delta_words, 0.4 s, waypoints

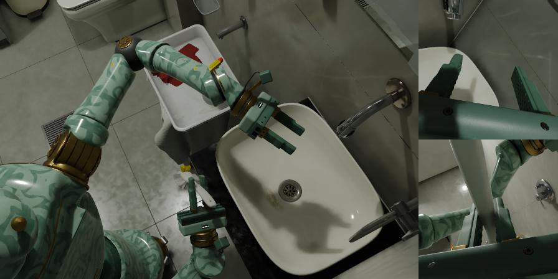R -103 923 311, -7 -58 81, 92 27 27, 16. L 124 850 381, 80 26 -54, -39 -46 -80, 66. Camera 1206, -7 91 41, 100 8 0

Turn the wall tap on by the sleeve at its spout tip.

R right 0 close 16 L right 58 up 9 away 42 tipnear 3 ccw 15 tipright 5 open 4
